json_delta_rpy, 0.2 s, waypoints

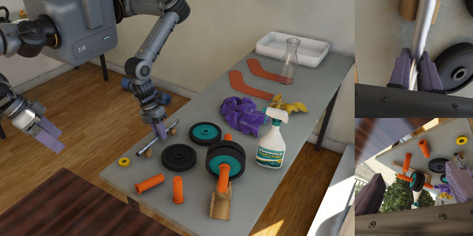R 431 -460 276, 45 35 -82, -84 48 -26, 94. L 461 -60 33, 34 0 -94, 94 0 34, 17. Base. Camera 1099 -795 826, -49 64 -59, 81 59 -3

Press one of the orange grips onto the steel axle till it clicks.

{"right": {"position": {"x": 27.9, "y": 10.2, "z": -16.6}, "rotation": {"roll": -5.8, "pitch": -8.8, "yaw": 13.0}}, "left": {"position": {"x": 0.3, "y": 0.0, "z": 0.2}, "rotation": {"roll": 0.0, "pitch": -0.1, "yaw": 0.0}, "grip": 0.00}, "base": {"forward": 0.1, "left": 0.1, "turn_left": 0.0}}
